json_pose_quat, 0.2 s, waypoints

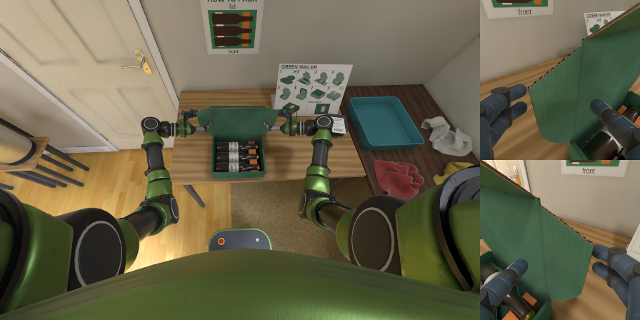R 661 -168 232, 74 56 -37, 61 -79 5, 75, tips 0 -47 146, 12 44 146, -12 46 147. L 667 175 231, 73 -57 -37, -63 -77 -5, 75, tips 0 45 145, 12 -47 147, -12 -47 147. Base. Camera 97 26 912, 45 -3 -89, -4 -100 2
{"right": {"position": [0.661, -0.168, 0.232], "rotation": [0.163, -0.779, -0.282, -0.536], "gripper": 0.075, "thumb": [0.000, -0.047, 0.146], "index": [0.012, 0.044, 0.146], "middle": [-0.012, 0.046, 0.147]}, "left": {"position": [0.667, 0.175, 0.231], "rotation": [0.170, 0.774, -0.291, 0.537], "gripper": 0.075, "thumb": [0.000, 0.045, 0.145], "index": [0.012, -0.047, 0.147], "middle": [-0.012, -0.047, 0.147]}, "base": [0.000, 0.000, 0.000]}

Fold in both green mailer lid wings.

{"right": {"position": [0.662, -0.168, 0.231], "gripper": 0.061, "thumb": [0.000, -0.040, 0.146], "index": [0.012, 0.037, 0.146], "middle": [-0.012, 0.038, 0.147]}, "left": {"gripper": 0.061, "thumb": [0.000, 0.037, 0.145], "index": [0.012, -0.040, 0.147], "middle": [-0.012, -0.039, 0.147]}}
